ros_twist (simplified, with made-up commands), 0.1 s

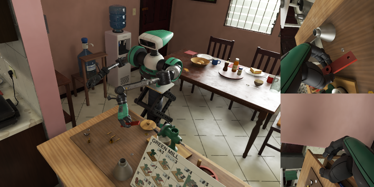R 525 -289 182, 74 67 -5, 56 -66 -50, 26, tips 15 26 125, 23 67 125, 6 68 125, -10 40 66, -22 39 59. L 642 313 193, -43 35 -83, -87 -42 27, 20, tips 15 -29 124, 24 -64 125, 6 -64 124, -10 -43 56, -22 -41 50. Base. Camera 1334 1029 1026, -63 -57 -52, -69 72 4

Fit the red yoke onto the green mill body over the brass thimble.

right_twist: {linear: {x: 0.000, y: 0.000, z: 0.000}, angular: {x: 0.00, y: 0.00, z: 0.00}}
right_gripper: {position: 0.026}
right_thumb: {thumb_x: 0.000, thumb_y: 0.000, thumb_z: 0.000}
right_index: {index_x: 0.000, index_y: 0.000, index_z: 0.000}
right_middle: {middle_x: 0.000, middle_y: 0.000, middle_z: 0.000}
right_ring: {ring_x: 0.000, ring_y: 0.000, ring_z: 0.000}
right_little: {little_x: 0.000, little_y: 0.000, little_z: 0.000}
left_twist: {linear: {x: -0.072, y: 0.028, z: 0.005}, angular: {x: 0.21, y: 0.41, z: -0.44}}
left_gripper: {position: 0.006}
left_thumb: {thumb_x: 0.000, thumb_y: 0.000, thumb_z: 0.000}
left_index: {index_x: 0.000, index_y: 0.000, index_z: 0.000}
left_middle: {middle_x: 0.000, middle_y: 0.000, middle_z: 0.000}
left_ring: {ring_x: 0.000, ring_y: 0.000, ring_z: 0.000}
left_little: {little_x: 0.000, little_y: 0.000, little_z: 0.000}
cmd_vel: {linear: {x: 0.000, y: 0.000}, angular: {z: 0.00}}
